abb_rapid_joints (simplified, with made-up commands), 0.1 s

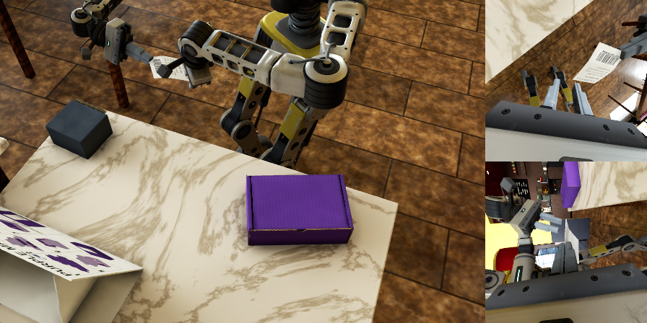R joints 56 36 -63 68 -38 87 -17, 438 -85 164, -42 89 -20, 26 -9 -96, 0. L joints 88 40 -92 111 -78 66 54, 385 48 166, -10 -42 -90, -21 -88 43, 25. Torso joints 424. Base. Camera 820 834 987, -37 -48 -80, -80 59 2
T_ROB_R: MoveAbsJ [55.7,36.1,-63.3,68.2,-38.0,87.3,-16.8], v10, fine, tool0;
T_ROB_R: g_MoveTo 0.0;
T_ROB_L: MoveAbsJ [88.2,40.3,-92.1,110.5,-77.8,66.3,53.6], v10, fine, tool0;
T_ROB_L: g_MoveTo 25.5;
Set_torso [423.6];
Set_base [0.0,0.0,0.0];

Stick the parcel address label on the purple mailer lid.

T_ROB_R: MoveAbsJ [55.7,36.0,-63.3,68.1,-38.0,87.4,-16.8], v10, fine, tool0;
Set_base [0.5,0.0,0.1];
